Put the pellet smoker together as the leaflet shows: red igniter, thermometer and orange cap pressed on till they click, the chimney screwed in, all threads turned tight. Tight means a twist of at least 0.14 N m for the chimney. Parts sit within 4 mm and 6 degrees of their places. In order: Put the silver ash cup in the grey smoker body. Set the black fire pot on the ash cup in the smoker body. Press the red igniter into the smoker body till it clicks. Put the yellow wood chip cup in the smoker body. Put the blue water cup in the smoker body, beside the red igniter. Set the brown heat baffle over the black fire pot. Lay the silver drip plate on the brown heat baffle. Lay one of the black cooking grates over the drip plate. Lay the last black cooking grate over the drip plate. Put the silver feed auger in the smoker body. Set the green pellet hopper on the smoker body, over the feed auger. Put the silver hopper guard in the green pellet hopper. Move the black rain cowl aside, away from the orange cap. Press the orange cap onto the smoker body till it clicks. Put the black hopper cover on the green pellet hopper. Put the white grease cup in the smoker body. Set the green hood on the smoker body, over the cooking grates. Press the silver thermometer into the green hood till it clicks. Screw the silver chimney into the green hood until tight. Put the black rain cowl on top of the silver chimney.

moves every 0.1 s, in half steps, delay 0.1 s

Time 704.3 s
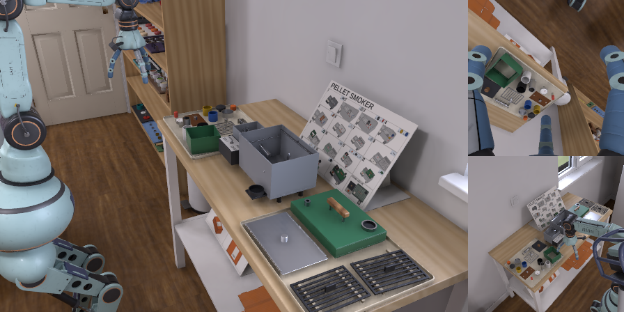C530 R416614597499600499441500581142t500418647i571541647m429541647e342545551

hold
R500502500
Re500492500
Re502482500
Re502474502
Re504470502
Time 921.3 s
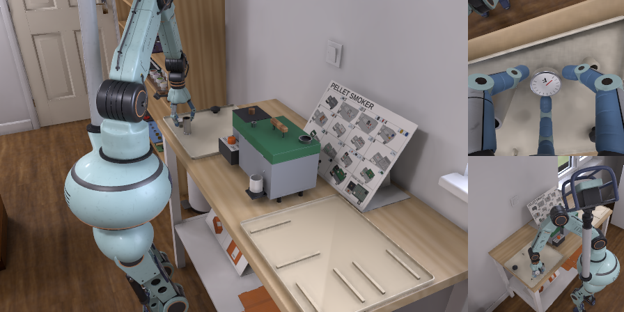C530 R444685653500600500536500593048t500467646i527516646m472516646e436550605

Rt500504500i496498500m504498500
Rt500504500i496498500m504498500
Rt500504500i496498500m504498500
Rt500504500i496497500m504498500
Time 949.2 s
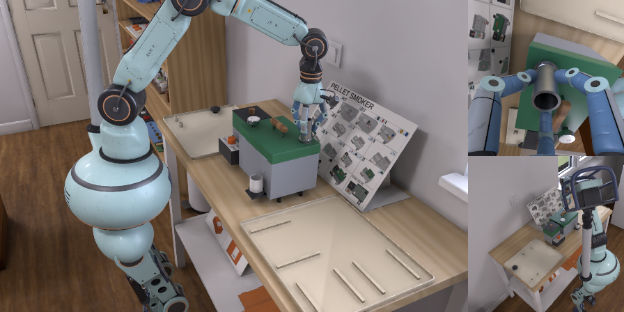C530 R555636532499600500401499484026t500479646i518511646m481510646e474541540

Rt500509496i488493494m512493494
Rt500503499i496498498m504497498
Rt500499500i501500500m499501500
Rt500497500i503502500m497502500
Rt500495500i504502500m496502500
Rt500490500i509505500m492504500
Rt500493500i507504500m494504500
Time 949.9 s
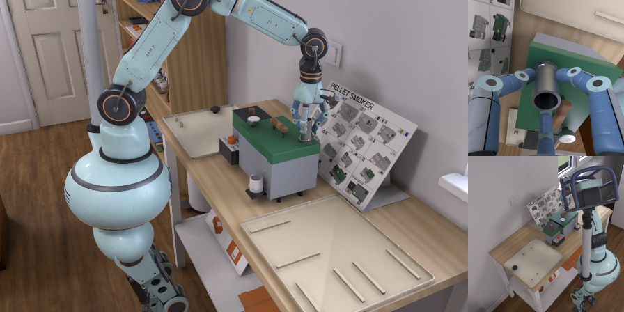C530 R555636532499600500401499483032t500476646i520512647m479512646e474541540

Ri505502500m496503500
Rm499501500
hold
R500500500500492500500
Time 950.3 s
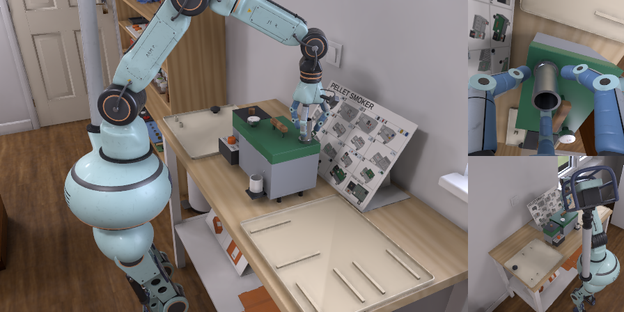C530 R555636532499600500401499483046t500469646i527515647m473516647e474541540

R500500500500454502500
R500500500500414502500
R500500500500396500500
R500500500500390500500
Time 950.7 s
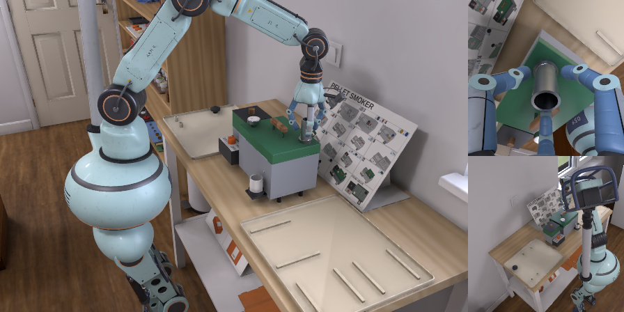C530 R555636532499600500418499443046t500469646i527515647m473516647e475541540

R500500500500390500500
R500500500500388500500
R500500500500390500500
R500500500500390502500
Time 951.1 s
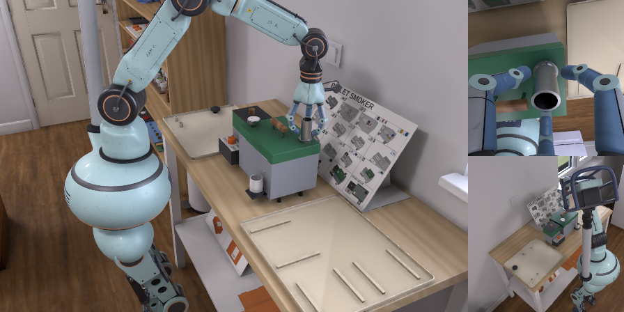C530 R555636532499600499487499401046t500469646i527515647m473516647e474541540

R500500500500392502500
R500500500500392500500
R500500500502390500500
R500500500500390502500
